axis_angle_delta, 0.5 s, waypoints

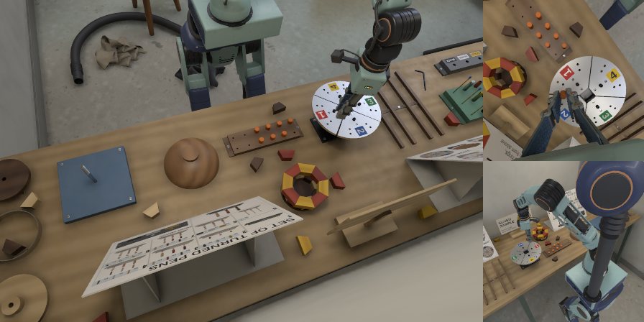R 486 183 985, -1 -1 -100, -89 46 0, 14. Base. Camera 855 -318 1662, -40 22 -89, 34 94 8

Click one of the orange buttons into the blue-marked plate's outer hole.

position: 4.5 8.9 -0.8; rotation: 0.88 -0.47 0.05 0.5; gripper: 0.0
base: 0.0 0.0 0.0
